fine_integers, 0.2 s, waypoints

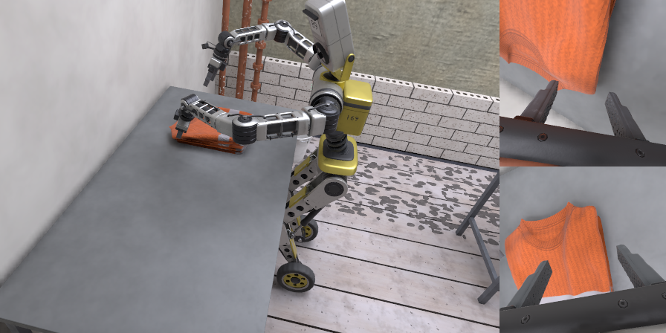R 583 -148 1003, 31 16 -94, -1 -98 -17, 90. L 621 131 899, 32 -38 -87, 1 92 -40, 66. Base. Camera 165 1356 1778, 9 -77 -63, -98 -20 10
58324,-14767,100271,-29337,503,-4641,9045,62079,13058,89863,-857,27577,-5762,6602,0,0,0

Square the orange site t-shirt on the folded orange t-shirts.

58324,-14774,100270,-29335,502,-4643,9045,63014,12589,87251,-977,27139,-5501,6602,-21,0,0
